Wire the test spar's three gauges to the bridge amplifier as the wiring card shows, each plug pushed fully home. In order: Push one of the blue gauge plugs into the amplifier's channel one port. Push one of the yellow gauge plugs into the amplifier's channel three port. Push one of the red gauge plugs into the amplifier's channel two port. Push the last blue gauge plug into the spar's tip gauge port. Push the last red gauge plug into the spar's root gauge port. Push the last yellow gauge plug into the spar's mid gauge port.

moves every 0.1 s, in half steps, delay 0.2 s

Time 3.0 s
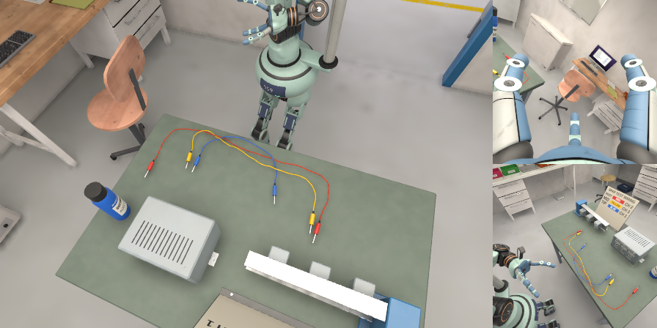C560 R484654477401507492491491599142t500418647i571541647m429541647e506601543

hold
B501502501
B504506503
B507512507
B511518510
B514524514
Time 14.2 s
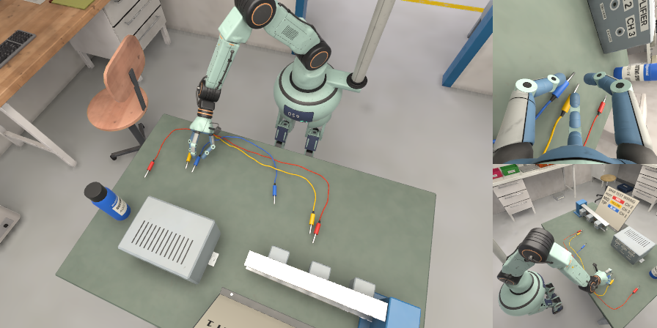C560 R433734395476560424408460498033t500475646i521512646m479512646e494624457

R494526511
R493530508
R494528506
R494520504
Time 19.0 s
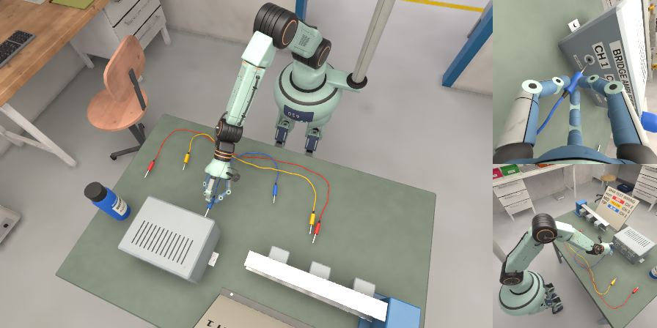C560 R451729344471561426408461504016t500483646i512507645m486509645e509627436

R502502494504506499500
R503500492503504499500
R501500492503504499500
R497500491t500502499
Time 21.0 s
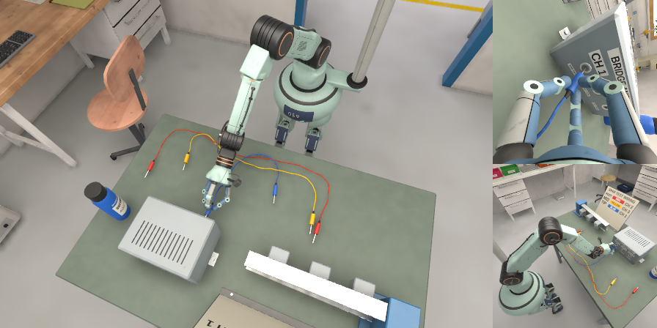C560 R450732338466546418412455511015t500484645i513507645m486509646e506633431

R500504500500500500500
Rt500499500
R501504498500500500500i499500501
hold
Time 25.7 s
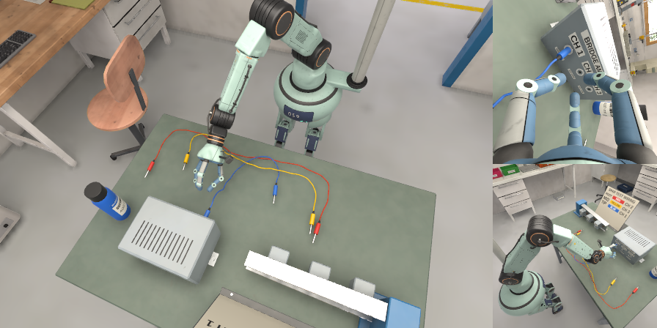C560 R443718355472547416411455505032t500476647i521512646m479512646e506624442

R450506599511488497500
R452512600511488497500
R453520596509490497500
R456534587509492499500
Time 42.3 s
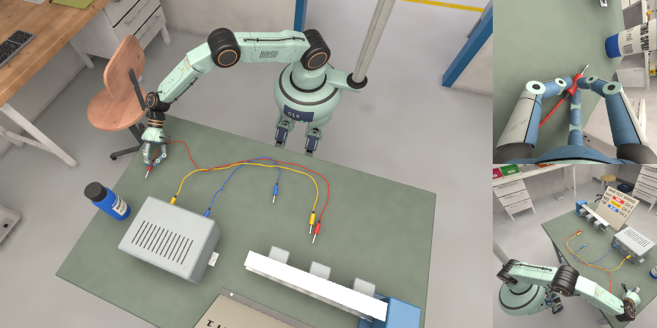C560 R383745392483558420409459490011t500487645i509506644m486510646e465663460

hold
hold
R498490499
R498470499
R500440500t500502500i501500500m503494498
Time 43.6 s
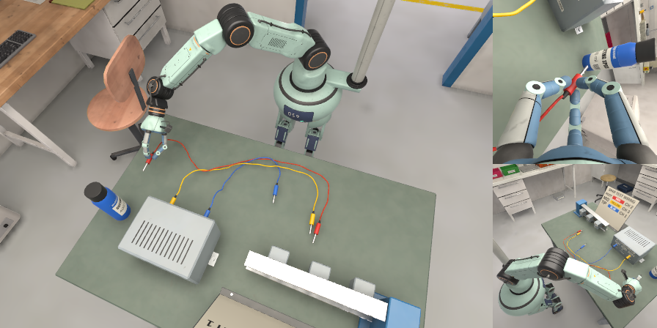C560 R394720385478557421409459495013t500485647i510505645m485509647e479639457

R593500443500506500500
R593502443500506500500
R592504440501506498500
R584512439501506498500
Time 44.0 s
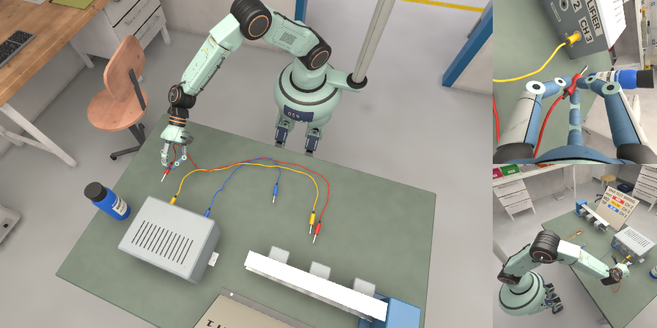C560 R414719372474558423409459499013t500485647i510505645m485509647e492629451

R571522439501504498500
R551534443501502498500
R529540453500502500500
R514536465
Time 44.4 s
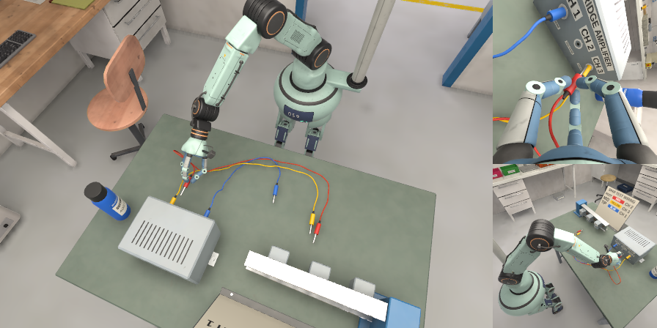C560 R432721359471559424409459503013t500485647i510505645m485509647e502625445

R506528477
R500514487
hold
R500500500
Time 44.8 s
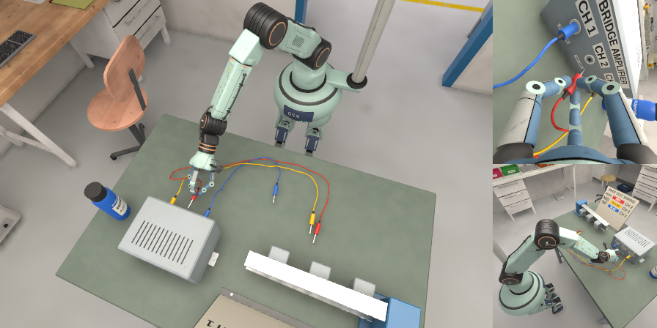C560 R436729351470559425409459504013t500485647i510505645m485509647e501630439

hold
hold
R499498496
R497496491498500499500
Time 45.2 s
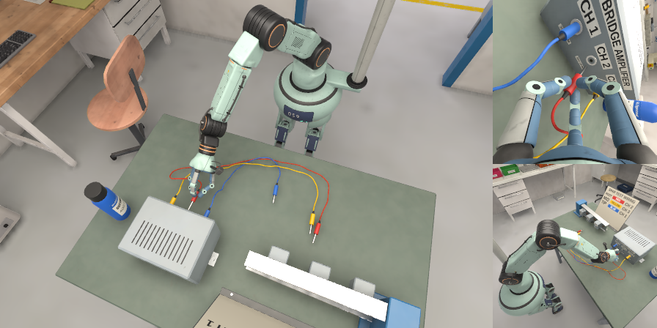C560 R436730351470559425409459504013t500485647i510505645m485509647e501630438

R497496489497500501500
R497498491
R495500490
R494500487
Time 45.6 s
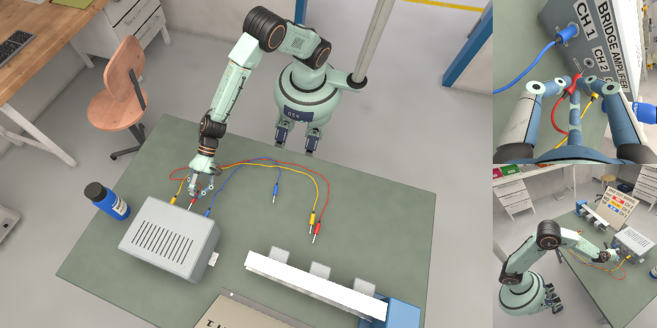C560 R436729349470558424409459505013t500485647i510505645m485509647e501631438

R494500485
R495500484
R494500485
R493498489
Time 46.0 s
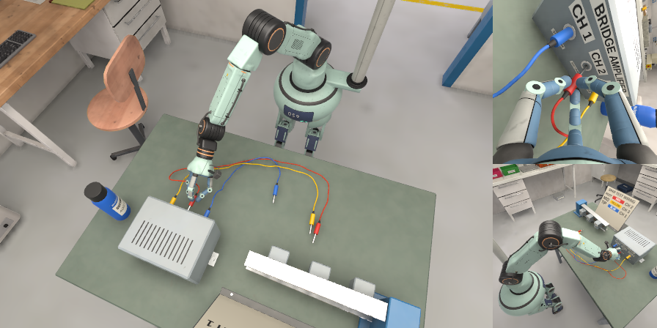C560 R435729346470558424409459504013t500485647i510505645m485509647e500632437

R497500495
hold
R500500500
hold
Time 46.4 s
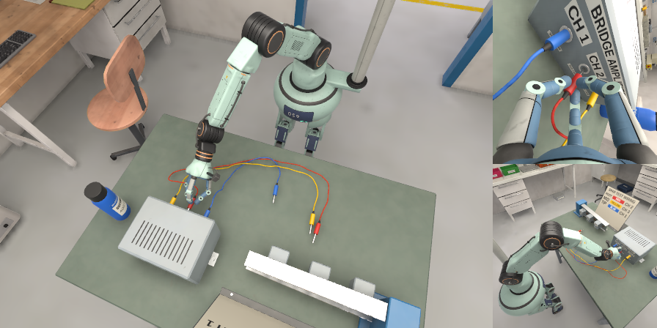C560 R434729344470558424409459504013t500485647i510505645m485509647e500634435

R500500500498500499500
R502506501493500502500
R502510501488500504500t500502499i501501501m501497499
R500514500486500504500i502501501m501498499
R499514502485500506500
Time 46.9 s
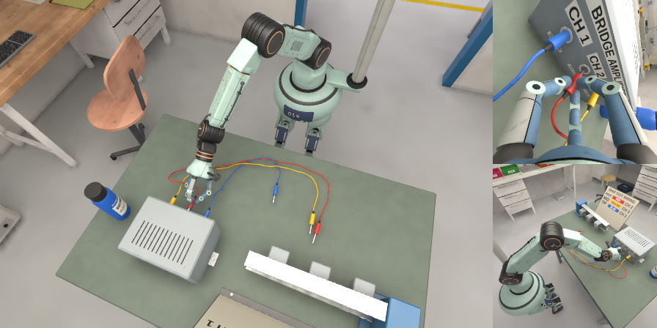C560 R434730344470555422409458506013t500485647i510505645m485509647e500634435

R501516503485500506500t500501499i502501500
R500516500488502504500
R500512500i501501500m499497500
R500508500497500501500
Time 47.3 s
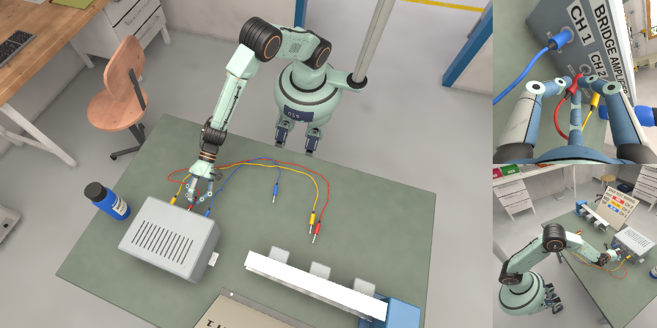C560 R434731344467544417411456511013t500486646i512506645m487510646e498637434

hold
hold
R500504500t500502500i496498499m502498499
Rt500508497i489494495m510494495
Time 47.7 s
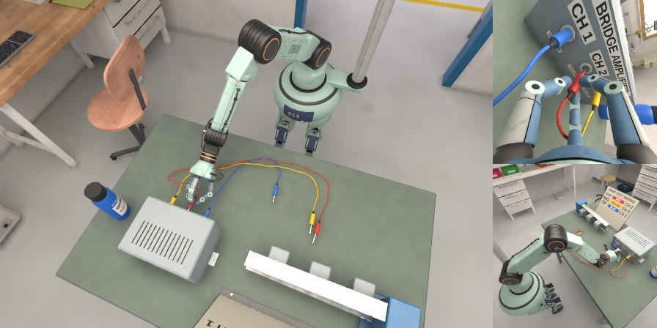C560 R434732344466542416412455513014t500486646i513507646m486508646e497638434

R500502500t500514493i481489488m518490489
Rt500517490i477487484m521488486
R499498497t500515491i478487485m519489487
R499496496t500514492i480488487m519490488
R498498493m518490489
R496502486i480488487m519490489
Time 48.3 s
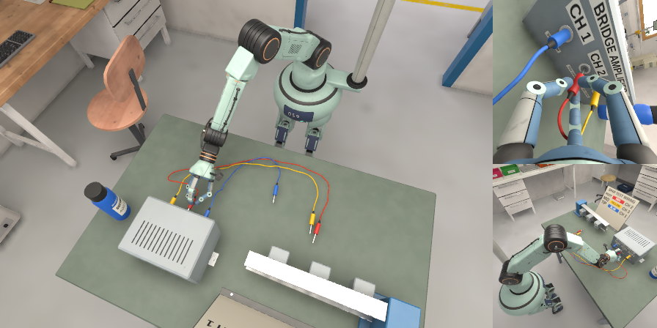C560 R434731344466542416412455513011t500488645i512507645m487508645e497638434

R492502478
R491504472
R488504466
R486504461i481489488m520489487
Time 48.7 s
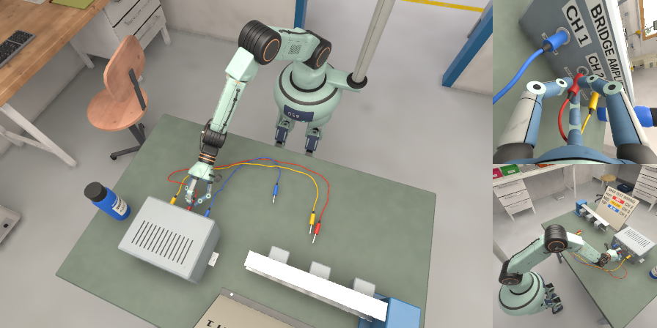C560 R433731342466542416412455513011t500488645i512506645m487507645e497639433

R486506461t500515492i481489488m521489487
R489506471
R496506486t500513494i484491491m518492490
R498504493t500511495i487493493m516493492
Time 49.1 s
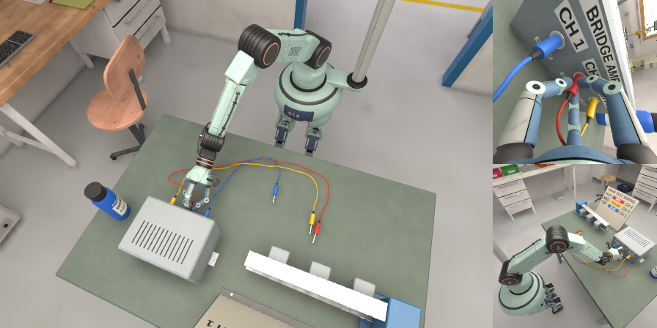C560 R431731338466542416412455513011t500487645i511506644m486506645e496641431

R500502500t500508497i490494495m512495495
R503500505t500505498i492496496m509496496
Rt500504499i495497498m507497497
R501500503t500501499i497498499m504498498
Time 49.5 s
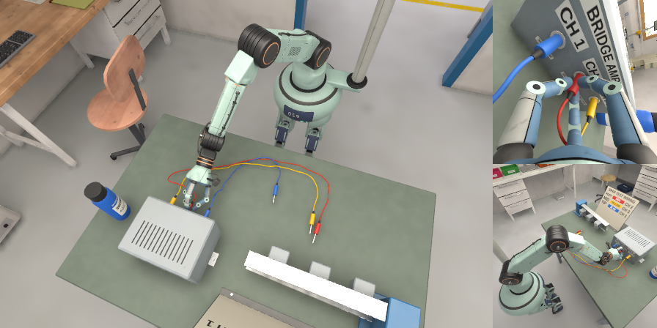C560 R432731339467542416412455513011t500487645i511507645m486507646e496640432

Ri498498499m503498498
Rt500501500i498499499m502498499
Rt500501500i499499499m501499499
Rt500501500i499500500m501500500
R500498500t500499500i501500500m499500500
R499496502t500497500i502501500m498501500
R501496504t500496500i503502500m497502500
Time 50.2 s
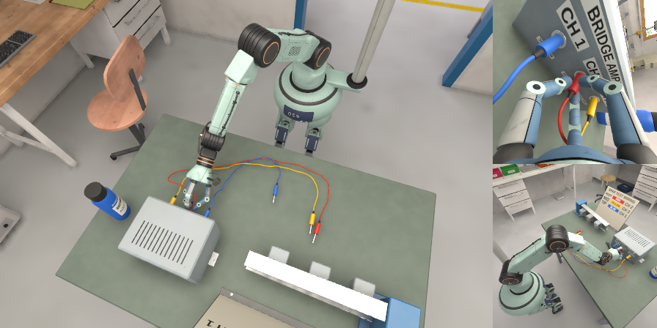C560 R432731339467542416412455512015t500486646i513508646m485508647e497640432

hold
Rt500497500i503502500m499501500
hold
Rt500498500
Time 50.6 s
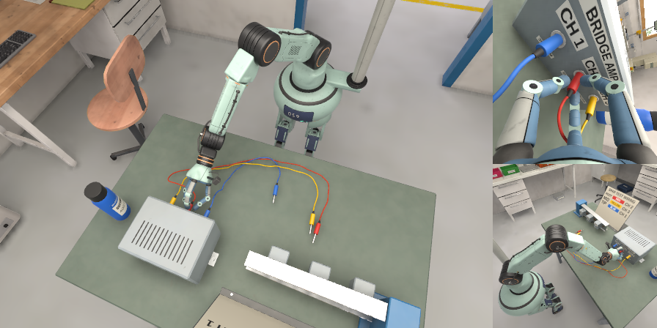C560 R432730340467542416412455512022t500482646i516509646m482510647e497640432

R502496501t500494500i505503500m496503500
R506484508
R511470518
R528456529502500501500
R551448536504498499500
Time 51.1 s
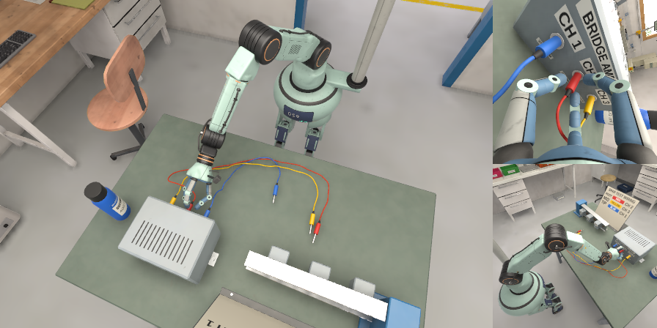C560 R433728341467542416412455512032t500476646i520512646m479512647e497638433

R576458536505496497500
R594476534507494498500
R603492526508494496500
R606502523508494496500
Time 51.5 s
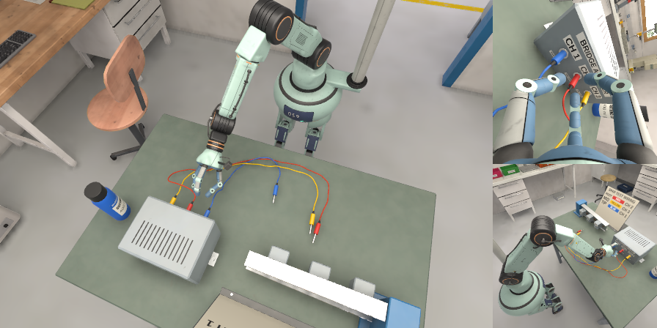C560 R446719349468545417411455510034t500475646i521513646m478513647e506626440

R609506522509492497500
R609506520511492497500
R609506520510492495500
R609508522510492495500
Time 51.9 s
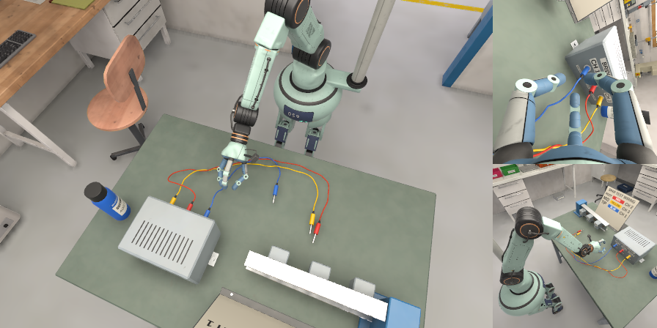C560 R469719354473551418410456503034t500475646i521513646m478513647e517617444

R607512521509492497500
R607518521509492497500
R597532518508494496500
R583544515508494496500
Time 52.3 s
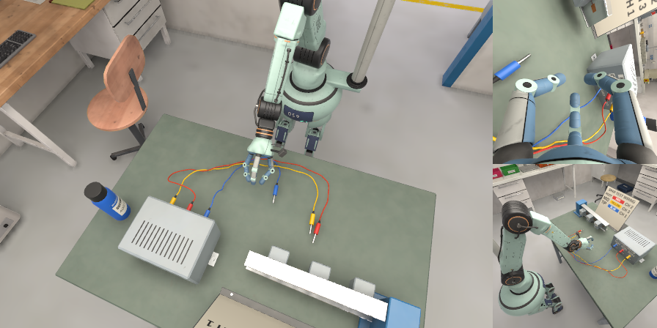C560 R493721359478557421409458495034t500475646i521513646m478513647e528611448

R566554512
R546552507503498499500
R530544506503498499500
R520532504
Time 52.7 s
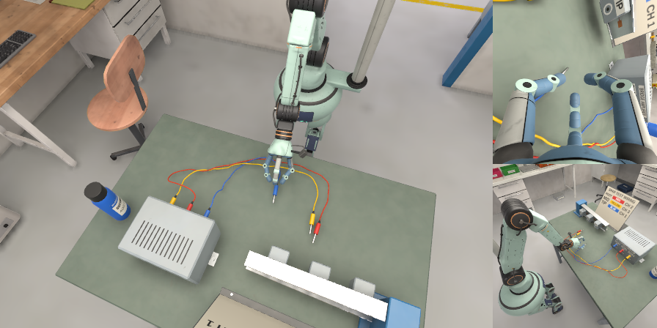C560 R509731362481561423409460491034t500475646i521513646m478513647e532612445

R510518501
hold
R500500500
hold
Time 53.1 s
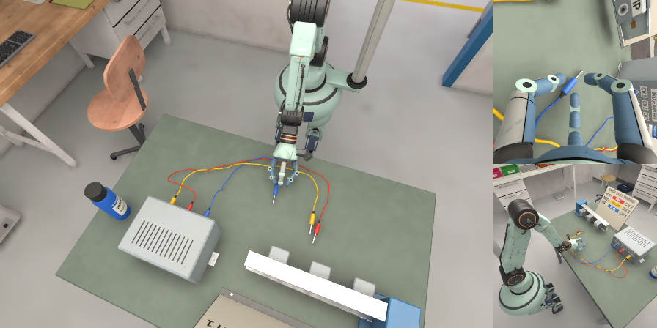C560 R513736363482562423409460490034t500475646i521513646m478513647e532615439

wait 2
R492510499
R484520499498502499500
R480528496
R482530496t500505500i496497500m505497500
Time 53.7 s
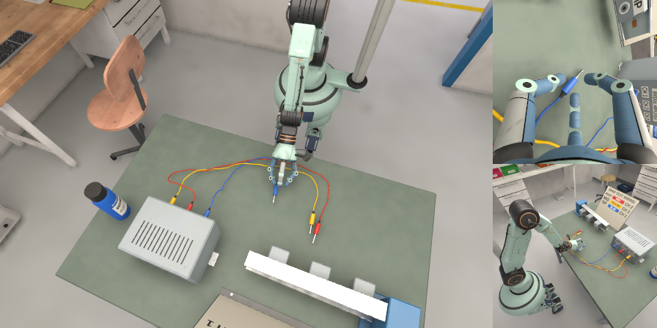C560 R512738363482561423409460490034t500475646i521513646m478513647e532616438

R488526498t500502500i499499500m502499499
R494518498t500504499i495497499m506496498
R499510497t500504500i497498500m504497500
R500506500m503498501
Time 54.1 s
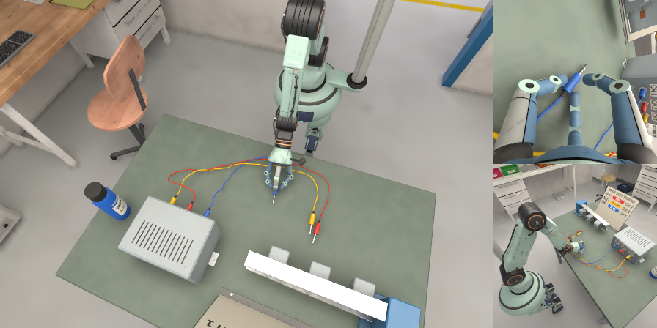C560 R508743362482561423409461491028t500478646i519511646m481511646e528621433

R500506500t500502501i497498501m502499501
Rt500503501i497498500m503498500
R500506500t500498501i496498500m500499500
R500508500t500499500i498499498m503497498
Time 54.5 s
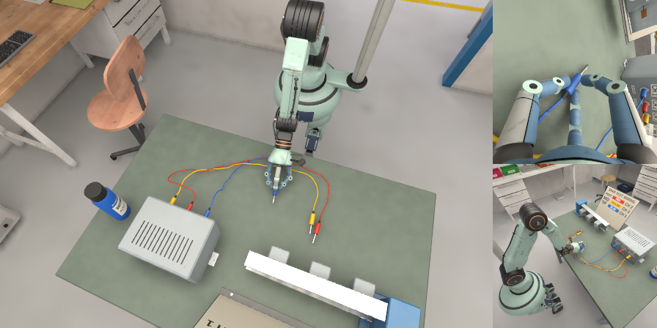C560 R509744362482561423409461491019t500484646i516509646m485509646e528622432

Rt500501499i496498498m506495497
Ri497498498m505495497
Rt500502500i497498499m505495498
hold
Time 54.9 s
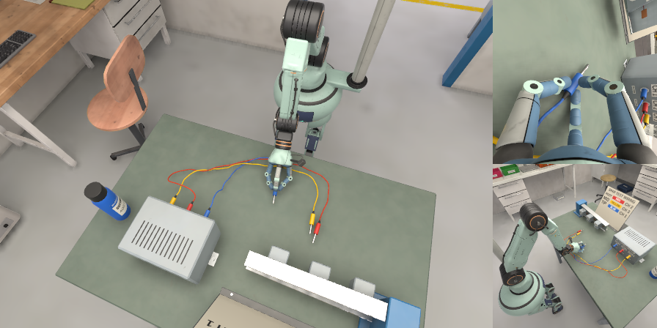C560 R509744362482560422409461491014t500485645i512507645m487509646e528622432

hold
hold
R498492499
R499476496m505494497
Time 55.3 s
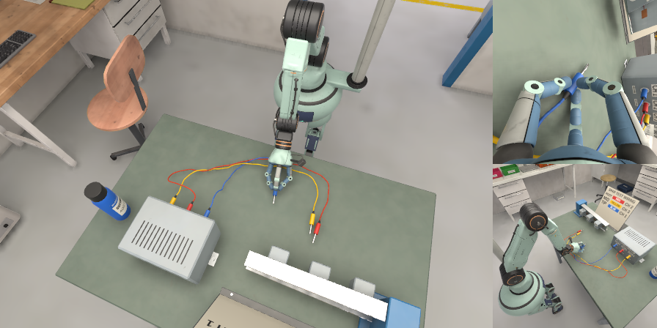C560 R509744362482560422408461491012t500486645i510506644m487510646e528622432

R506456481502502501500i501501500m503495498
R513446462502504501500t500502499i502501501m501496499
R519454437500506500500
R526466416500508500500
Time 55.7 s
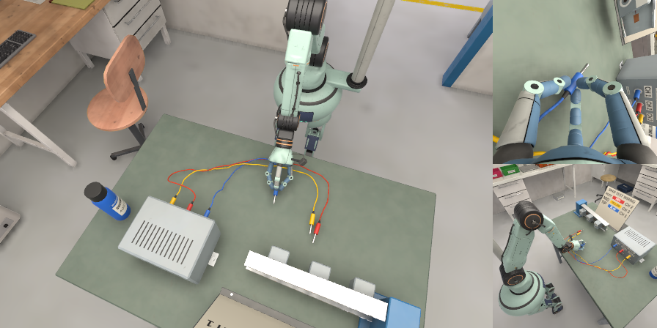C560 R509738359481561423408461491012t500484646i510506644m488509646e530619435

R529476406500510500500
R527482406500510500500
R524486411500508500500
R519488418499508497500
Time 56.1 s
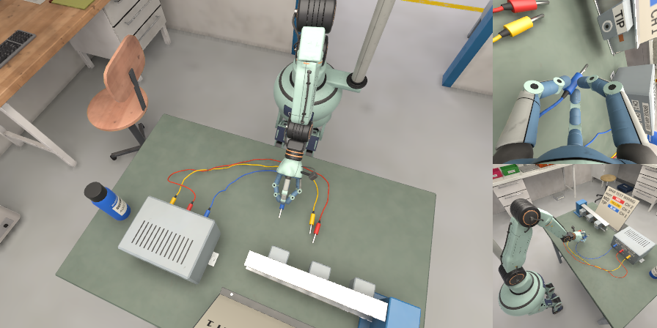C560 R514731341475561425408460497014t500484646i511506645m487508647e536618435

R511492430499506497500t500504499i499499500m503495498
R505494442500504500500t500503499i499500500m503496498
R496496456
R493498470
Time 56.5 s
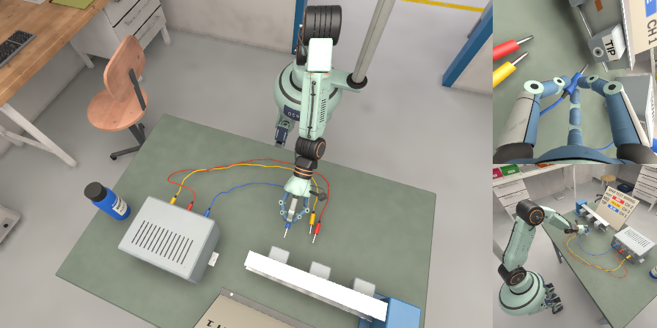C560 R517729324472562427408461502014t500484646i511506645m487508646e539623427

R495498484
R497498495498500499500
hold
R500500500
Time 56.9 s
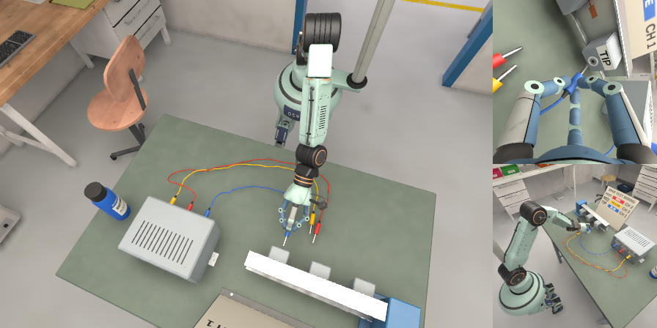C560 R516729318471562427408461503013t500484646i511506645m487508646e539626424

hold
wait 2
R496500499
R491500495499498502500m502496499
R491500490
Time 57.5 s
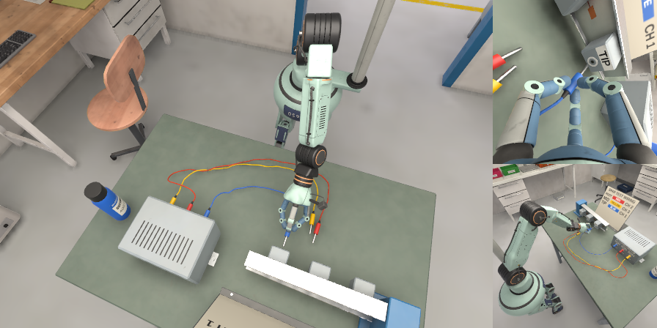C560 R516729318471562427408461503013t500484646i511506645m487508646e539626424

R491500490
R493500489498500499500
R496500488
R494500485
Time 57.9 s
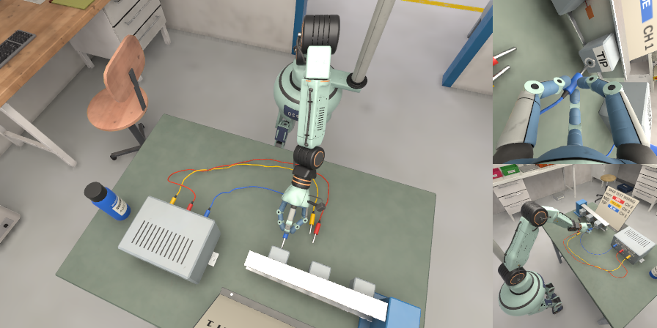C560 R514729317472561426408460502014t500484646i511506645m486508647e538627423

R494500485
R494500485
R496500488
R498500493
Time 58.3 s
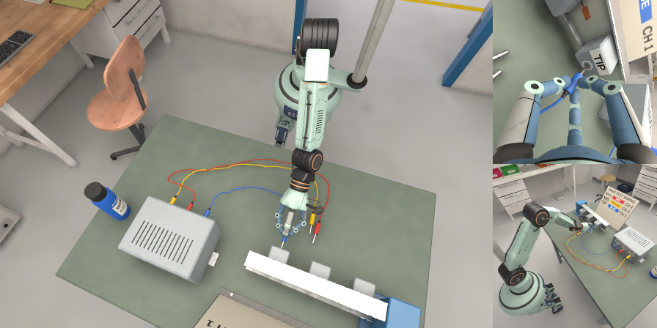C560 R513729314472561426408460503014t500484646i511506645m486508647e538629422

hold
hold
R499506502492500504500
R499512502485502506500
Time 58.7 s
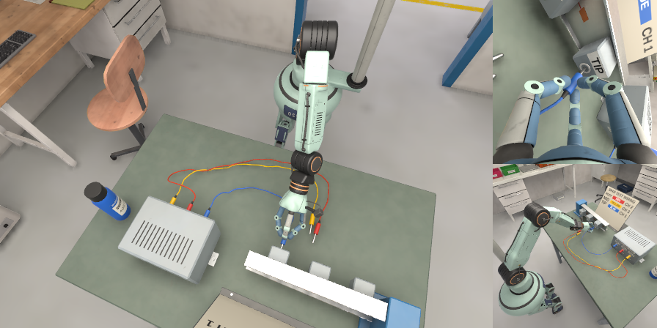C560 R513729312472561426408460503014t500484646i511506645m486508647e538630421

R500514500483502507500i501500500m503497498
R500514500483502507500t500502499
R499516502483502507500i502501501m501497499
R500518500485502508500t500501500
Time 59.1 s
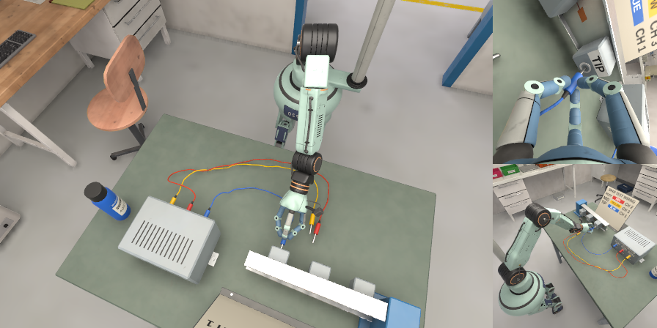C560 R513730312469553421410458507013t500484646i511506645m486508647e538631419

R500514500490500505500m500497500
Rm499496500
hold
hold
